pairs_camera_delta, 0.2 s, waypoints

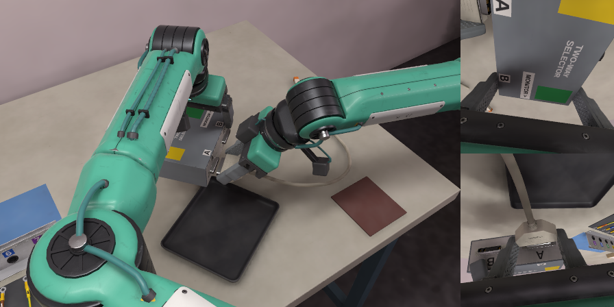R -2 20 790, -61 41 68, -24 72 -65, 53. L -56 -72 851, 10 40 91, -96 -19 19, 100. Camera 711, 0 -68 -74

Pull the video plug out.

R: position x=+9 y=+2 z=-3 rotation rx=+0.0 ry=-0.1 rz=-0.7 grip=-9 | L: position x=-1 y=-2 z=-2 rotation rx=+0.1 ry=+0.5 rz=+1.4 grip=-10
